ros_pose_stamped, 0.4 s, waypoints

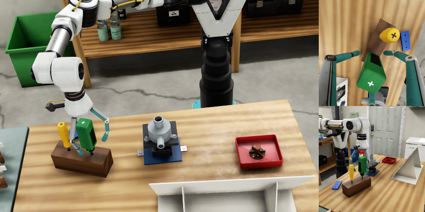R 646 -502 139, 0 0 -100, -92 39 0, 84, tips 0 -49 200, 42 25 200, -42 24 199. Camera 1637 -219 1198, -73 -3 -68, 4 100 -8
pose: {position: {x: 0.6464, y: -0.5016, z: 0.1387}, orientation: {x: 0.551, y: -0.834, z: 0.001, w: 0.001}}
gripper: {position: 0.0845}
thumb: {thumb_x: 0.0000, thumb_y: -0.0490, thumb_z: 0.1999}
index: {index_x: 0.0417, index_y: 0.0247, index_z: 0.1996}
middle: {middle_x: -0.0420, middle_y: 0.0240, middle_z: 0.1994}

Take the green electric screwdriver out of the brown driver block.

pose: {position: {x: 0.6465, y: -0.5027, z: 0.1362}, orientation: {x: 0.575, y: -0.818, z: 0.000, w: 0.001}}
gripper: {position: 0.0603}
thumb: {thumb_x: 0.0000, thumb_y: -0.0358, thumb_z: 0.1999}
index: {index_x: 0.0307, index_y: 0.0181, index_z: 0.1997}
middle: {middle_x: -0.0311, middle_y: 0.0175, middle_z: 0.1994}
